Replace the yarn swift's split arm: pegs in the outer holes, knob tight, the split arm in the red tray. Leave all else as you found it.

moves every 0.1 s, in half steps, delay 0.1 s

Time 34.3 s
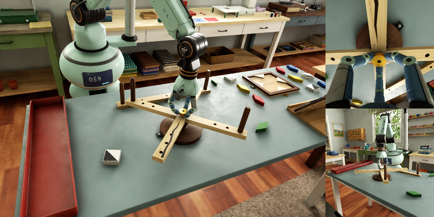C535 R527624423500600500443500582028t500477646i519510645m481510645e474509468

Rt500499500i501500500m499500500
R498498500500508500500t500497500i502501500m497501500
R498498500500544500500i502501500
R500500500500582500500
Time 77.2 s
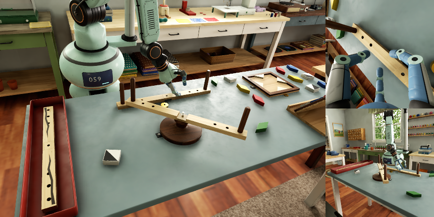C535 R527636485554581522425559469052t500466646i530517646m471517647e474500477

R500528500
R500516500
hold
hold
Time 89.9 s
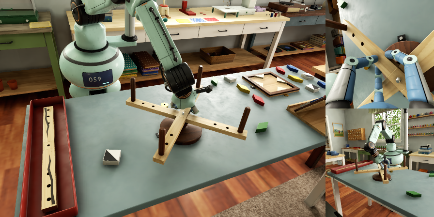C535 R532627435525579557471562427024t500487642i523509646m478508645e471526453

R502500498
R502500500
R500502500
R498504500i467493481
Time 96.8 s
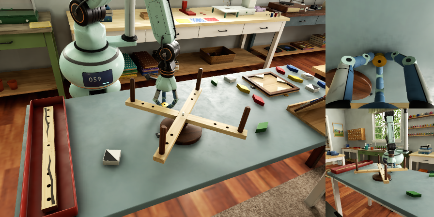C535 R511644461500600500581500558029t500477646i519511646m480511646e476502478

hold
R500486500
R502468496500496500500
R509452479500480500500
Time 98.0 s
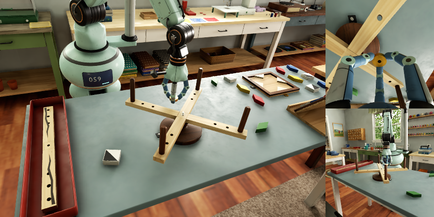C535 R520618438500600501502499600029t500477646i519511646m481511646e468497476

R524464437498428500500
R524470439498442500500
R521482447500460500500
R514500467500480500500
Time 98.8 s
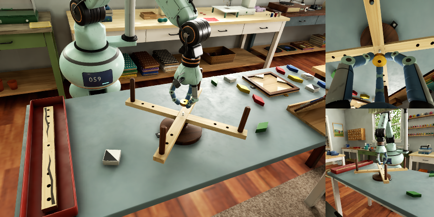C535 R527613422500600501451500587029t500477646i519511646m481511646e471504470

Rm514490493
hold
hold
R500514502
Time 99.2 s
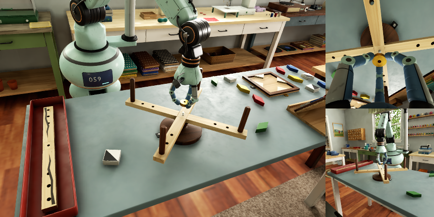C535 R527613422500600500451500587029t500477646i519511646m480510646e471504470

R500528504
R500534504
R500532502
R500526502
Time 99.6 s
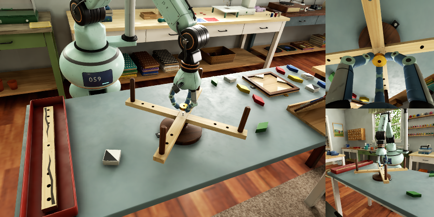C535 R527619422500600500451500587029t500477646i519511646m480510646e472506469

R500518500
R500514500
R500514500
hold
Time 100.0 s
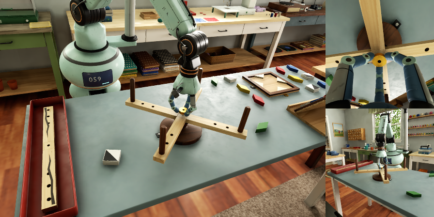C535 R527623422500600500451500587029t500477646i519511646m480510646e473508468

R500502500
hold
hold
R500500500500544500500
R500500500500588500500
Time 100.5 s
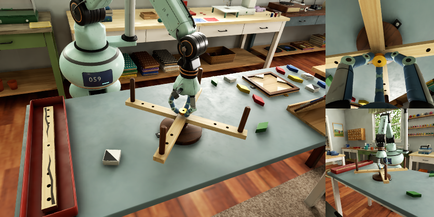C535 R527623422500600500455500589029t500477646i519510646m480510646e473508468

R498502500500606500500
R498500500498606500500
R498500500500606500500
R498500500500606500500
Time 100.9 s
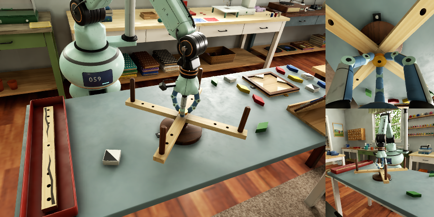C535 R527623423501600500531500595029t500477645i519510646m480511646e473508468

R498500500500608500500
R498500500500608500500
R498500500500606500500
R498500500500606500500
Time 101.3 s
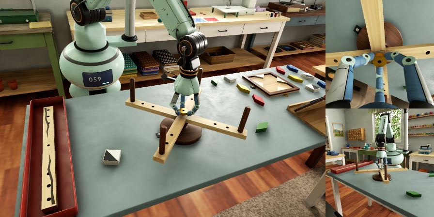C535 R527623423501600500590499543028t500478645i519511646m480511646e473508468

R498500500500606500500
R498500500500608500500
R498500500500608500500
R498500500500608500500
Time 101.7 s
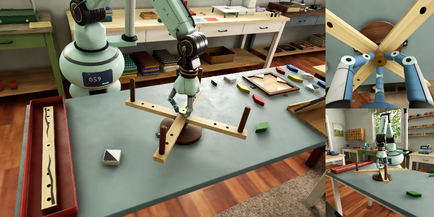C535 R527623422500600499590499457028t500478645i519511646m481511646e473508468

R498500500502608500500
R498500500502608500500
R498500500500606500500
R498500502500606500500
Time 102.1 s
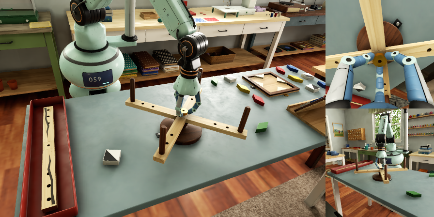C535 R527623422500600500531500405028t500478645i520510646m481511646e474508468

R498500502500608500500
R498500500500608500500t500510496i484493493m513489492
R498500500500606500500
R498500502500608500500
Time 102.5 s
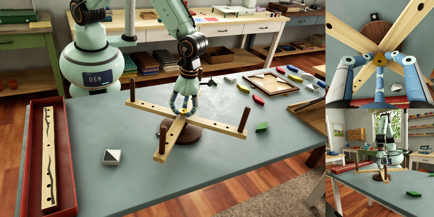C535 R527623422500600500452500412028t500477646i520510646m482511646e474508468

R500500502500608500500
R500500500500608500500
R500500500500606500500i484494493m512489493
R500500500500606500500
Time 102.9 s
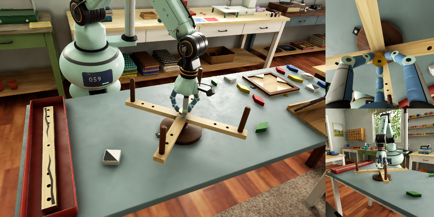C535 R527624422500600500406500465028t500477646i520510646m481510646e474508468

R500500500500606500500
R500498500500600502500
R500498500500562502500
R500500500
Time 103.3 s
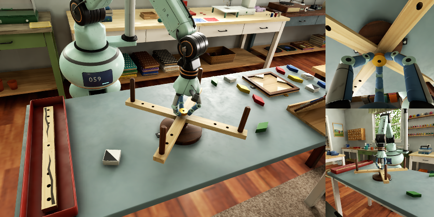C535 R527624422500600501408499539028t500477646i519510646m480510646e474509468

hold
hold
R500500500500498500500t500506498i493497497m507495497
R500500500500496500500t500501500i500499500m501500500
Rt500498500i502501500m498501500
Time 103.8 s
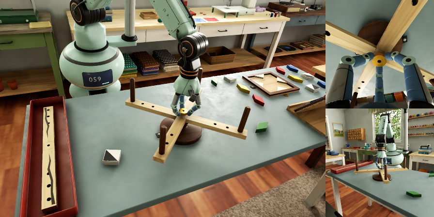C535 R527624422500600501408500540029t500477646i519510646m480510646e474509468

R500500500500492500500t500497500i503502500m497501500
R500500500500454500500
R500500500500414500500
R500500500500398500500i502501500m498502500
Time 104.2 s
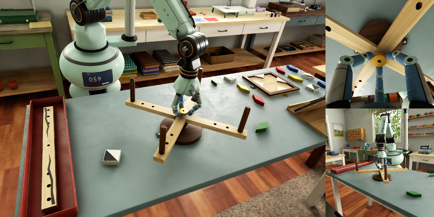C535 R527623422500600500403500525035t500474646i522512646m477511646e474509468

R500500500500392500500t500499500i502502500
R500500500500392500500m499502500
R500500500500392500500t500499500
R500500500502392500500
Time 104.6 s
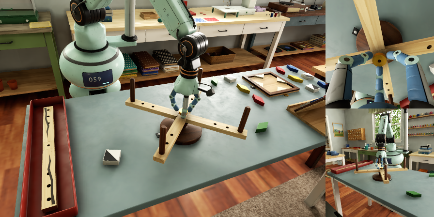C535 R527623422500600500414500449039t500473646i524514646m476513646e474508468

R500500500502392500500
R500500500500392500500
R500500500500392500500t500499500
R500500500500392500500
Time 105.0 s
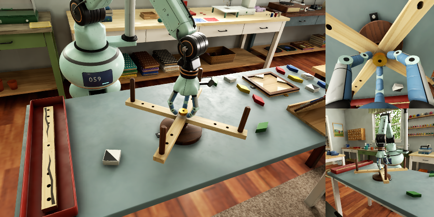C535 R527623422500600500478500402040t500472646i524514646m476514646e474508468

R500500500500394500500
R500500500500394500500
R500500500502394502500
R500500500502392502500
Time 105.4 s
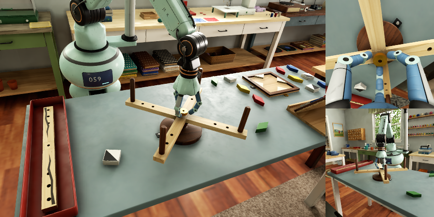C535 R527623422500600499564499423040t500471646i524514646m476514646e474508468

R500500500500392500500
R500500500500392500500
R500500500500392500500
R500502500500390500500
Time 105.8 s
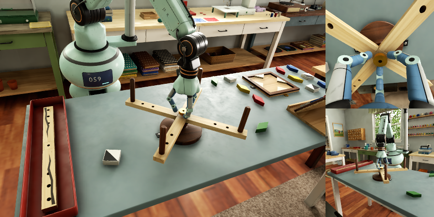C535 R527623422500600500598500483040t500471646i524514646m476514646e473508468

R500500500500392500500
R500500500500392500500
R500500500500392500500
R500500500500392502500
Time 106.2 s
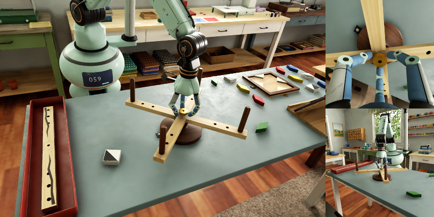C535 R527623422501600500580500560040t500471646i524514646m476514646e473508468

R500500500500392502500
R500500500500394500500
R500500500502392500500
R500500500502392500500
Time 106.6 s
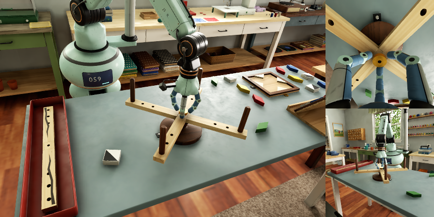C535 R527623422500600500502500600040t500471646i524514646m476514646e474508468

R500500500500398500500t500505500i496498500m505498500
R500500500500436500500t500502500i499500500m501500500
R500502500500474500500t500504499i494496498m507496498
Rt500504500i497498500m504498500
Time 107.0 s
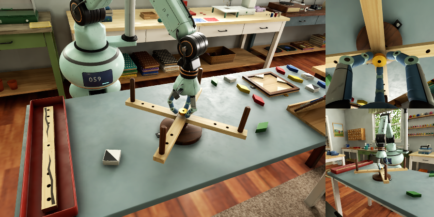C535 R527624422500600501445499584035t500474646i522513646m478513646e474509468

R500500500500506500500t500503501
R498500500500544500500t500498500i502501501m499500500
R498500500498586500500t500503498i495497498m506496497
R500500500498606500500t500509496i489494495m512492494
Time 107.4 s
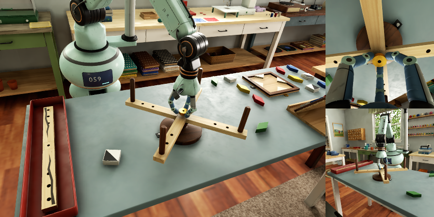C535 R527624422500600500464500593033t500475646i521512646m480513646e474508468

R500500500500610500500t500512495i485492493m516490492
R500500500500608500500i487493494
R500500498500610500500
R500498498500610500500t500510496m514489492
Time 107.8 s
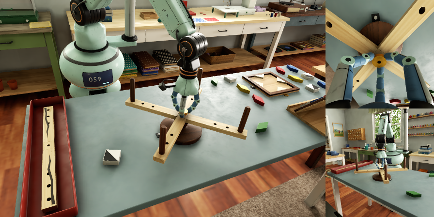C535 R527624423500600500544500590028t500477645i518510645m481513646e474508468

R500498498500608500500m513488492
R500498498498608500500
R498498498498610500500
R498498498500610500500
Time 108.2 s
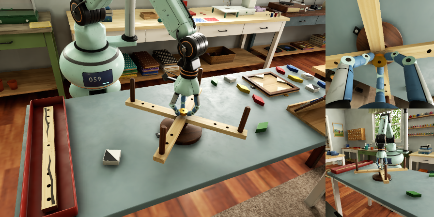C535 R527624423500600500595500530028t500477645i518510645m482513646e474508468

R498498498500608500500
R498498498500608500500
R496498500498610500500
R496498500498610500500
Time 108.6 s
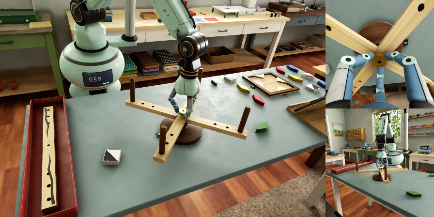C535 R527624422500600500587500450028t500477645i519511645m482513646e474508468

R496498500500608500500
R496498500500610500500i486493493
R496498500500608500500
R496498500500610500500
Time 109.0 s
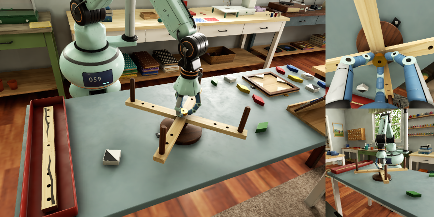C535 R527624422500600500533500406028t500477645i519510645m482512646e474509468

R496498502500608500500
R496498502500610500500i486494493m512488493
R498498502500610500500
R498498502500608500500
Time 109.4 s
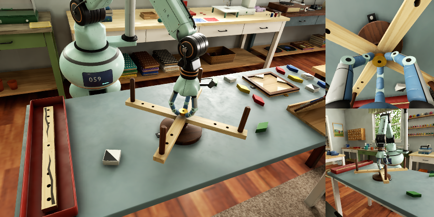C535 R527624422500600500454500411028t500477645i519510645m482512645e474509468

R498498502500608500500
R498498502500608500500
R498498502500610502500
R500498502500610502500
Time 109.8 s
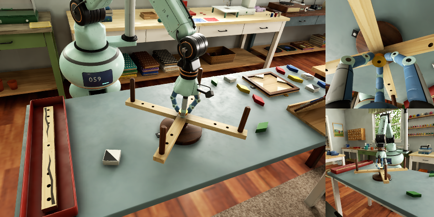C535 R527624422500600500402500483028t500477646i518511645m481511646e474509467

R500498502500602500500
R500498502498564500500
hold
R500498502500504500500t500509497i490495495m511492494
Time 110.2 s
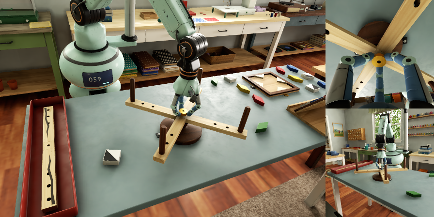C535 R527624422500600500408500539028t500477646i518511645m481511646e474509468

Rt500507498i493496497m509493496
Rt500508497i491495496m510492495
Rt500507497i492496496m508494496
R500498500500496500500t500503499i497499499m503498499
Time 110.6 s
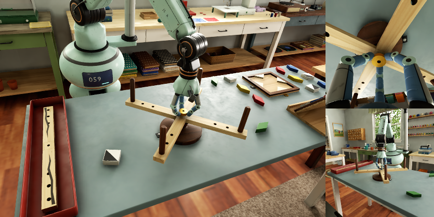C535 R527624422500600500409500541029t500476646i518510645m481511646e474509468

Rt500499500i501501500m499501500
R500498502500496500500t500497500i503502500m497502500
R500498502500490500500
R500500500500454500500
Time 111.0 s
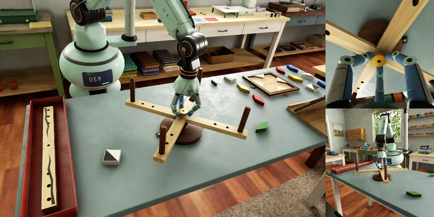C535 R527624423500600500407500537034t500473646i520512645m478513646e473508468

R500500500500416500500i502501500m498501500
R500500500500396500500t500499500i503501501
R500500500500394502500i503501501m498501500
R500500500500392502500i502501501
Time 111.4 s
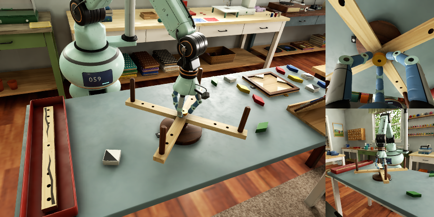C535 R527624422500600500403500477038t500473646i523513646m477513646e473508468

R502500500502390500500t500499501
R500500500502394500500
R500502500500394500500i501501500
R500500500500392500500
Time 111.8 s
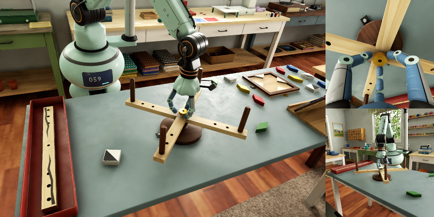C535 R527624422500600500459500409040t500471647i524514646m476514646e474508468

R500500500502392500500
R500500500502392500500
R500500500500392500500
R500500500500392500500
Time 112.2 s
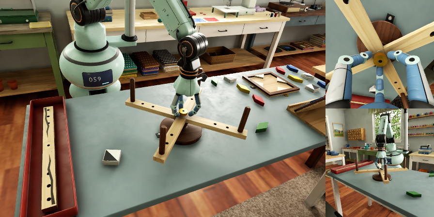C535 R527624422500600500538500408041t500471647i525514646m476514646e474508468

R500500500500392500500
R500500500500390500500
R500500500500392500500
R500500500500394502500
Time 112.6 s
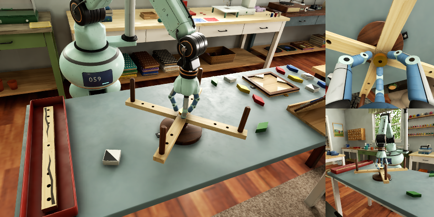C535 R527624423501600500593499464041t500471647i525515646m476514646e473508468

R500500500500392502500
R500500500502392500500
R500500500502394500500
R500500500500392500500
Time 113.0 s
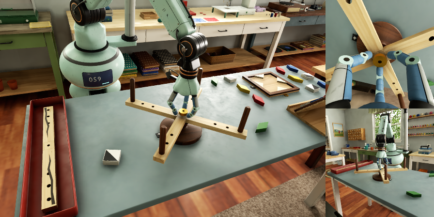C535 R527624422500600500590500543041t500471647i525515646m476514646e474508468

R500500500500392500500
R500500500500392500500
R500500500500392500500
R500500500500392500500
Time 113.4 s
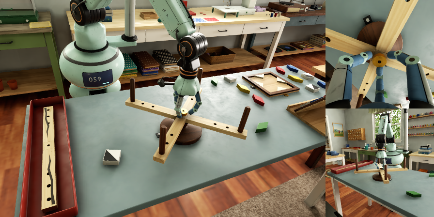C535 R527624423500600500531500595041t500471647i525515646m476514646e474508468

R500500500500392500500
R500500500500392500500
R500500500500398500500t500506499i496497500m504498500
R500500500500436500500i491494500m509495500
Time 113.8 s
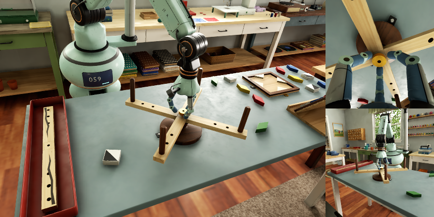C535 R527624423500600500462500592041t500472647i525514646m476514646e474508468

R500502500500474500500t500505500
Rt500499500i496498500m504498500
R500502500500506500500t500503499i497499498m503498498
R500502500500546500500t500508496i491495495m509495495
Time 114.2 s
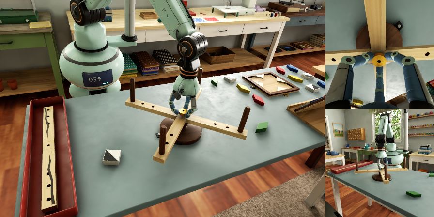C535 R527624423500600500445500584031t500475647i519511647m480511647e474508468

R500502498500586500500t500513495i485492492m515491492
R500500498500606500500t500513495i484491492m516490492
R500500500500610500500
R500500500498608500500
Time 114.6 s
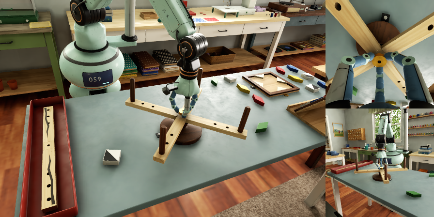C535 R527624423500600500514500599028t500477646i518510646m481511646e474509468

R498500500498608500500
R498500500500608500500
R498500498500608500500
R498500498500610500500
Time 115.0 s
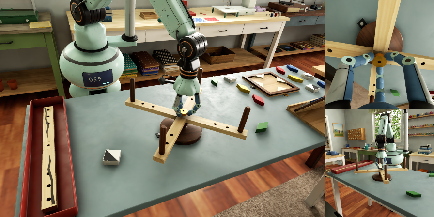C535 R527624423500600500582500558028t500478646i518511646m481512646e474508468

R498500500500610500500
R498500500500610500500
R498500500500610500500
R498498500500608500500
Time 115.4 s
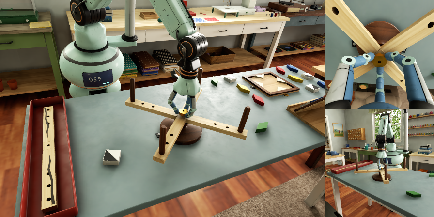C535 R527624423500600499599500490028t500478646i518511646m481512646e474508468

R498498500500610500500
R498500500500610500500
R496500500500608500500
R496498500500608500500
